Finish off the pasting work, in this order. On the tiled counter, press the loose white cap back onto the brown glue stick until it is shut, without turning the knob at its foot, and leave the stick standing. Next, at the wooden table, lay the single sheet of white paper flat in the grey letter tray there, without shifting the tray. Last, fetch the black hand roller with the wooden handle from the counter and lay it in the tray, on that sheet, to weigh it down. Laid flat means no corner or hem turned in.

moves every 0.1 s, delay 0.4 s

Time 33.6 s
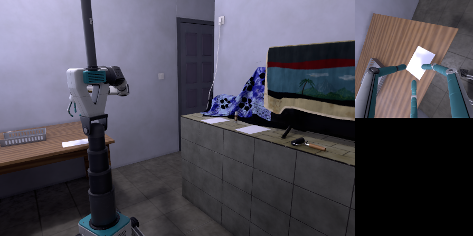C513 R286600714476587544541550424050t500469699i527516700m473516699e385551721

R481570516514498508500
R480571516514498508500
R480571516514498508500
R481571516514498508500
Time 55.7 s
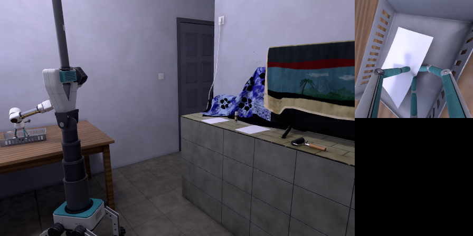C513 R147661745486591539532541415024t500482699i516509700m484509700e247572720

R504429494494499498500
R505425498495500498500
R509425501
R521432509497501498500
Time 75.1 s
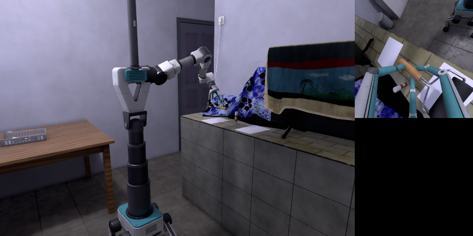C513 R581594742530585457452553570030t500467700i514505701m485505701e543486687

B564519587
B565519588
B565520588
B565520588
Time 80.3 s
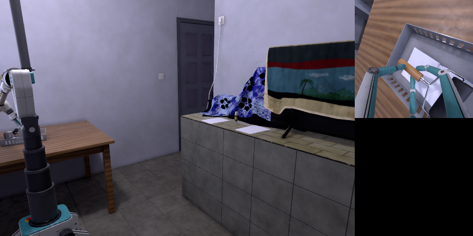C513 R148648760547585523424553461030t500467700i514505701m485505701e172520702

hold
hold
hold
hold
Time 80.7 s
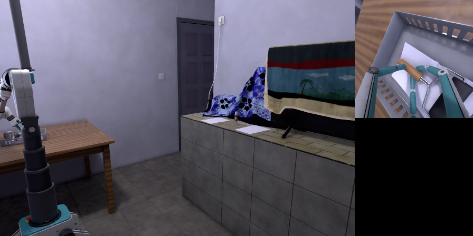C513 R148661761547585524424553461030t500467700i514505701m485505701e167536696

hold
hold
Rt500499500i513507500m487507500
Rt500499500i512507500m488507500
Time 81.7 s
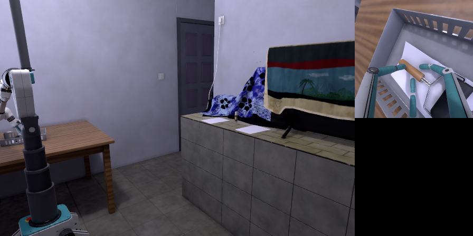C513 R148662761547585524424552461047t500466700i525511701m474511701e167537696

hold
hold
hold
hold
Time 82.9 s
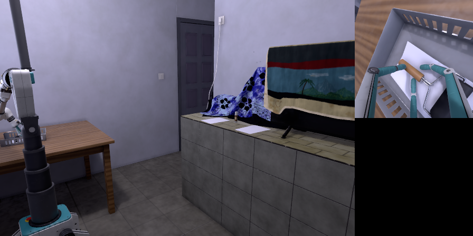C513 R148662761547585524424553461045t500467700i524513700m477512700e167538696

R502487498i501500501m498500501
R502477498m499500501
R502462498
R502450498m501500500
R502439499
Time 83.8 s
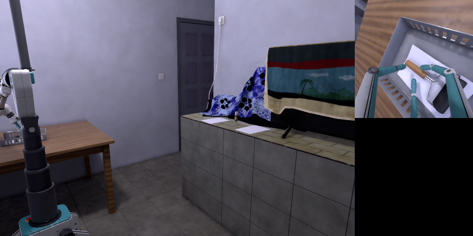C513 R148651760547585524424552461045t500467700i523514700m476514700e169527700

R502456499e513482506
R502471499
hold
hold
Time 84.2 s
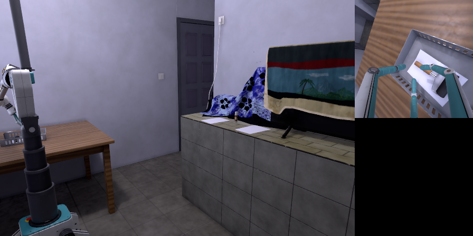C513 R148631761546585524424552461045t500467700i523514700m477514700e176510705

hold
hold
R501509499
R501521499
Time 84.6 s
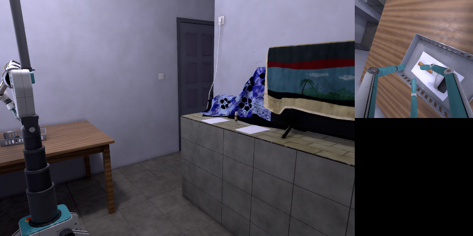C513 R148622761547585524424552461045t500467700i523514700m477514700e180503707

R501538499
R501552499
R501562498
R501568499
R501566499
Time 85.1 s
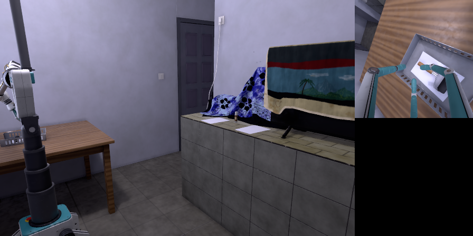C513 R148625761547585524424553461045t500467700i523514700m477514700e178507706

R502559499
R502546498
R502534498
R502520498
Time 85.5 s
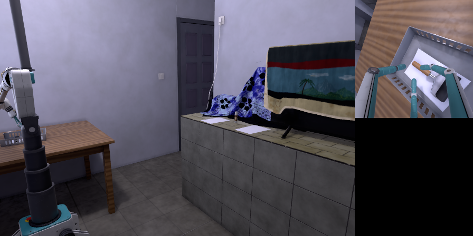C513 R148645761547585523424553461045t500467700i523514700m477514700e171523701

R503509498
R503501498501500500500
Rm500500499
Ri500500499m499500499
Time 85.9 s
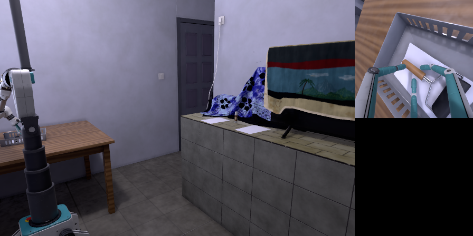C513 R148660761547585524424553461045t500467700i523514700m477514700e167537696

hold
R502498498i498499499m507496500
Ri492496500
hold
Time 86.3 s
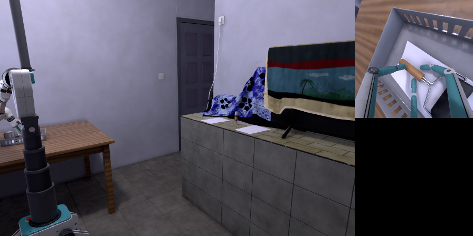C513 R148662761547585524424553461044t500467700i523513700m477513700e167538695

hold
Ri497498500m502499500
Ri496497500m503498500
Ri495497500m505498500
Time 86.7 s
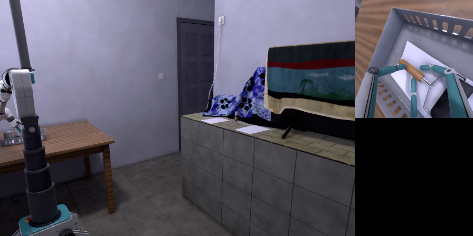C513 R148662761547585524425553461039t500467700i521512699m482510699e167538695

Ri494497500m506498500
Ri493497499m507499500
Ri493498498m508500499
Ri492499496m508501497
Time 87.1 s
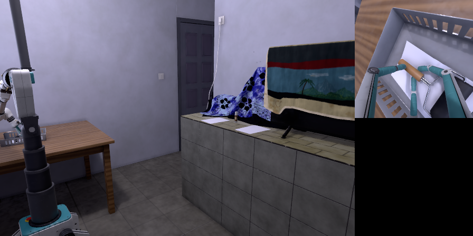C513 R148662761547585524425553461034t500467700i517509700m483509700e167539695

hold
hold
hold
hold
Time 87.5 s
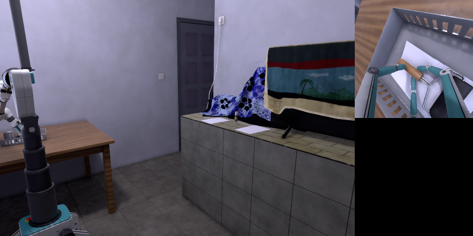C513 R148662761547585524425553461033t500467700i516508701m484508701e167539695

Ri481489492m519488492
hold
Ri481491493m519490493
Rt500504500i481495494m519495494
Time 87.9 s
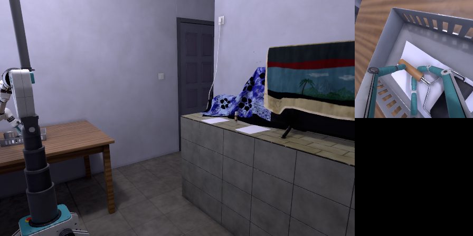C513 R148662761547585524425553461033t500467700i516509699m485509700e167539695

Ri482496494m519496494
hold
hold
hold
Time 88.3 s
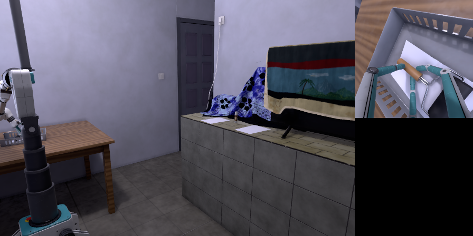C513 R148662761547585524425553461032t500465700i515505698m485505699e167539695

hold
R502486498
R502475497
R503466494499503501500
R505465489499508501500
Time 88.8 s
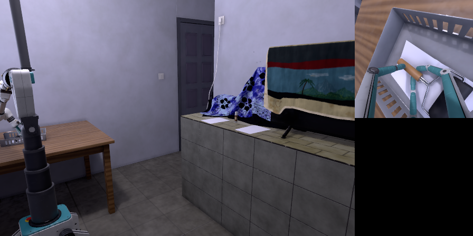C513 R148662761547585524425553461031t500466700i515506699m485506699e167539695

R506472485499515501500
R506480483499520501500
R506487483500521501500
R505491485500519500500
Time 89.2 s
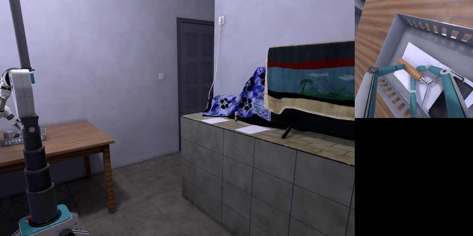C513 R148656760547585524424553462031t500466700i515506699m485506699e168533698

R504493489500514500500
R503495493
hold
hold
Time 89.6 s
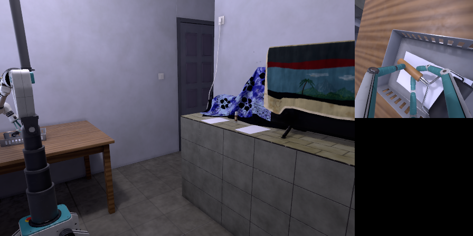C513 R150650755550585514418552478031t500466700i515506699m485506699e169527700

hold
hold
R503506498
R503515498
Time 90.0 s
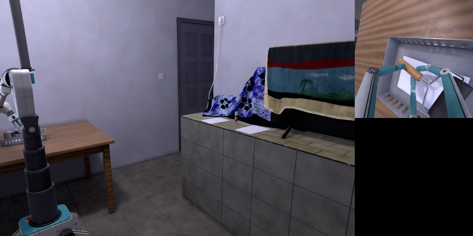C513 R150650753552585509416552486031t500466700i515506699m485506699e169528699

R503523498
R502526498
R502524498
R503519498
R503511498
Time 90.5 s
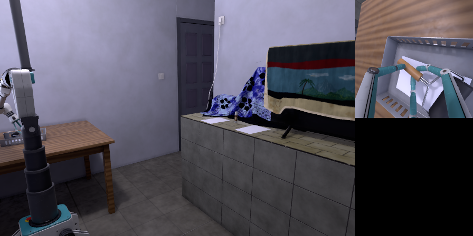C513 R151654753552585508416552485031t500466700i515506699m485506699e168532698

hold
hold
hold
hold
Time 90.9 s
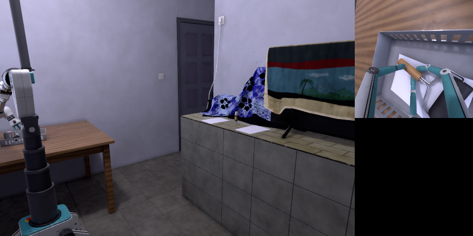C513 R151661753552585508416553486031t500466700i515506699m485506699e166541694

Rt500501500i511506500m491505500
Rt500501500i511506499m488507500
Rt500499500m489506499
R503497497t500499500i508505500m492505500
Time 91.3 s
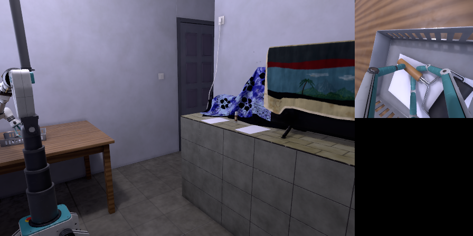C513 R151662753552585508416552486031t500466700i515506699m485506699e166544693

Ri501503501m500501500
Ri498502502m503500501
hold
hold
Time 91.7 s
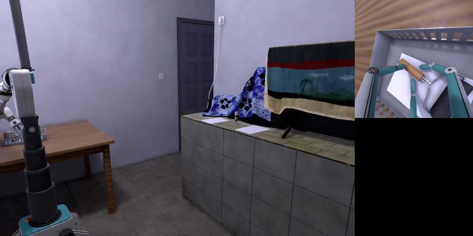C513 R151662753552585509416552486047t500466700i525511698m474512699e166543693

Rm503500500
Ri499500500m501500500
hold
hold
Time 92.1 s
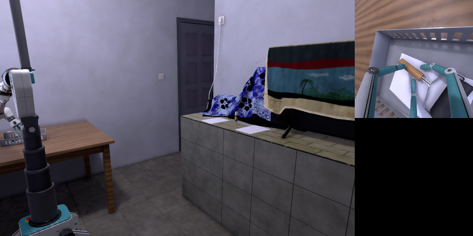C513 R151662753552585508416552486046t500466700i524513700m477513700e166543693

hold
hold
R503497496
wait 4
R503488497
R503476497
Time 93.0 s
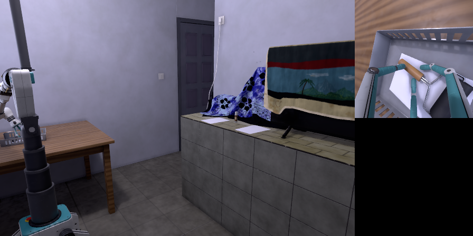C513 R151662753552585509416552486045t500466700i523513699m477512700e166543693

R503460498
R502449498m500501500
R502439498
R502434498
R503433498e522455517
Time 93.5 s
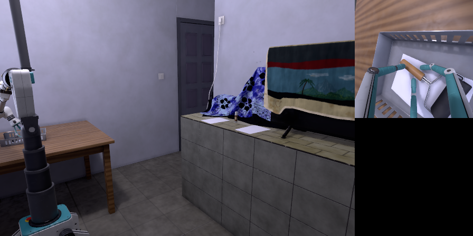C513 R151657753552585509416552485045t500466700i523513699m477512700e167536696

R503436499
R503445499
R503456499
R502472499
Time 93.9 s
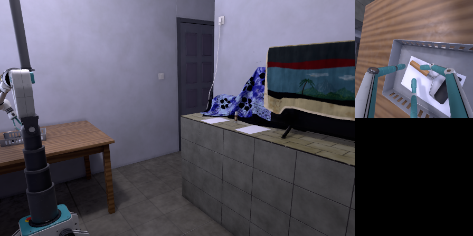C513 R150638753551585509416552485045t500466700i523513699m477513700e173516703

hold
hold
R501497499
hold
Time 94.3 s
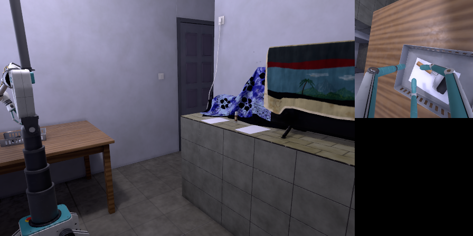C513 R151624753551585509416552485045t500466700i523513699m477513700e179507706

hold
hold
hold
R501499499
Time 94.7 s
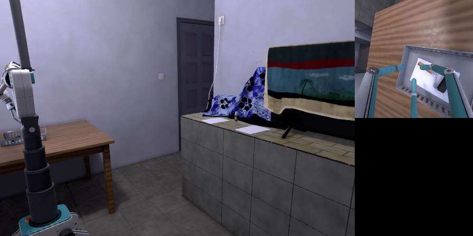C513 R151622753551585509416552486045t500466700i523513699m477513700e180505707

hold
R501499499
R501499499
hold
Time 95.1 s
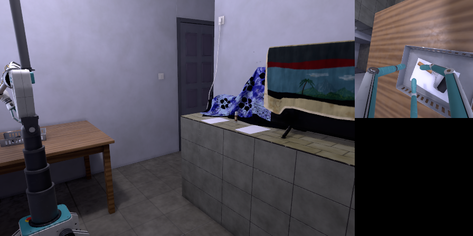C513 R151622753551585509416552486045t500466700i523513699m477513700e180506707

hold
hold
hold
hold
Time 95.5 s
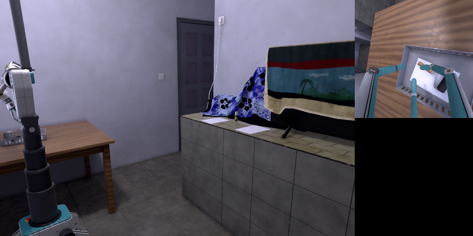C513 R151622753551585509416552486045t500466700i523513699m477513700e180506707

done
